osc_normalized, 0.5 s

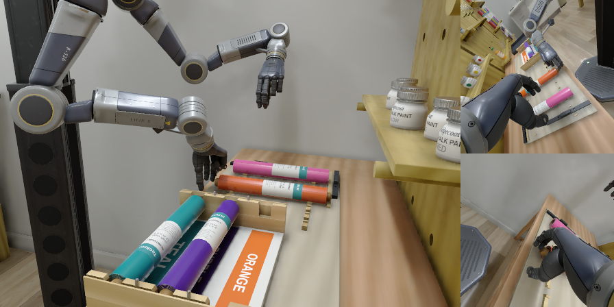R 299 -96 44, 2 4 -100, 42 91 4, 49, tips 15 15 124, 24 79 125, 7 79 125, -10 40 66, -21 39 59. L 498 85 229, -2 -3 -100, 41 91 -4, 54, tips 15 -12 124, 24 -81 125, 6 -81 125, -10 -41 66, -21 -39 59. Base. Camera 241 -980 395, 13 95 -29, 99 -13 2

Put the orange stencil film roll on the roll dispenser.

[0.274, -0.066, 0.295, 0.026, -0.008, 0.000, -0.01, 0.000, 0.000, 0.000, 0.000, 0.000, 0.000, 0.000, 0.000, 0.000, 0.000, 0.000, 0.000, 0.000, 0.000, 0.000, -0.002, 0.000, 0.001, 0.000, 0.000, 0.000, -0.13, 0.000, 0.000, 0.000, 0.000, 0.000, 0.000, 0.000, 0.000, 0.000, 0.000, 0.000, 0.000, 0.000, 0.000, 0.000, 0.000, 0.000, 0.000]
